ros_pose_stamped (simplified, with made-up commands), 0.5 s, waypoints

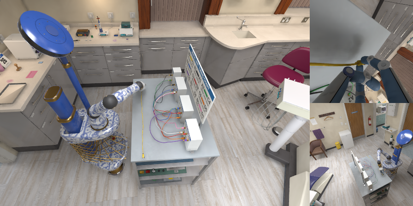R 459 312 948, 9 71 -70, 7 70 71, 17, tips 0 28 102, 11 1 146, -11 1 146. Base. Camera 496 -793 1968, 6 65 -75, 100 -7 2
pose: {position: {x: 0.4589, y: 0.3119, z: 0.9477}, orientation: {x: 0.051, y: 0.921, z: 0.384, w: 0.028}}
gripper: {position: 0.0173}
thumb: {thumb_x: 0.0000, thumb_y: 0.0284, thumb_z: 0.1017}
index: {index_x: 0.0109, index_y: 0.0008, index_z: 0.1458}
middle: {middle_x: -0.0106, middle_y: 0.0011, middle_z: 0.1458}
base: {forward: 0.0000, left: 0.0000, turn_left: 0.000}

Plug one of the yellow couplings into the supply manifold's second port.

pose: {position: {x: 0.4987, y: 0.2922, z: 1.0137}, orientation: {x: 0.222, y: 0.896, z: 0.372, w: 0.097}}
gripper: {position: 0.0024}
thumb: {thumb_x: 0.0000, thumb_y: 0.0284, thumb_z: 0.1028}
index: {index_x: -0.0050, index_y: -0.0004, index_z: 0.1380}
middle: {middle_x: 0.0054, middle_y: -0.0011, middle_z: 0.1380}
base: {forward: -0.0001, left: 0.0000, turn_left: 0.000}
